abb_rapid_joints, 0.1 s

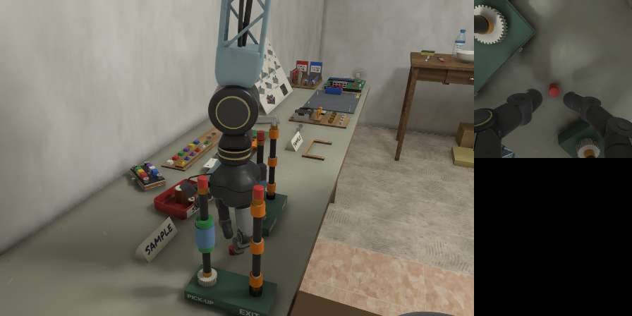R joints -41 69 -2 104 10 6 60, 517 362 45, 3 -1 -100, 86 -50 3, 26, tips 0 -26 176, 30 125 157, 0 23 178, -30 125 157. Torso joints 778. Camera 180 830 499, 51 -74 -43, -82 -57 0
MoveAbsJ [-41.1,69.3,-2.4,104.2,10.4,5.6,60.1], vmax, fine, tool0;
g_MoveTo 25.6;
Set_thumb [0.0,-25.6,176.0];
Set_index [30.3,124.9,156.8];
Set_middle [0.0,23.3,177.8];
Set_ring [-30.3,124.7,156.9];
Set_torso [777.9];

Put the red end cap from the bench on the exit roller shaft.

MoveAbsJ [-40.9,71.1,-2.3,102.9,10.4,5.1,60.0], vmax, fine, tool0;
Set_thumb [0.0,-25.7,176.0];
Set_index [30.3,125.1,157.1];
Set_middle [0.0,23.9,177.9];
Set_ring [-30.3,125.0,157.1];
